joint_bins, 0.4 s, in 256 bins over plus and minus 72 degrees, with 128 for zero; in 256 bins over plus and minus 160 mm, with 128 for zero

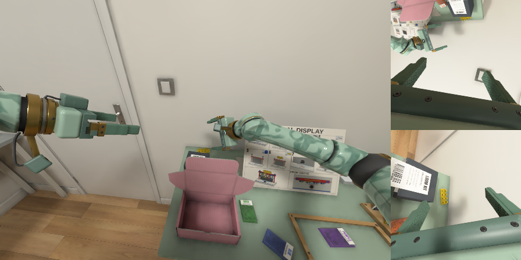R joints 70 56 -64 110 67 -58 -28, 607 -214 232, 72 35 -59, 63 2 78, 110. L joints 81 49 -46 125 101 -76 -136, 485 93 408, 51 -70 -50, 79 62 -6, 110. Torso joints 323. Base. Camera 158 -22 578, 81 -20 -55, -24 -97 0

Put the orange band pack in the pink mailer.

128 128 128 128 128 128 128 255 128 128 128 128 128 128 128 255 128 127 131 125
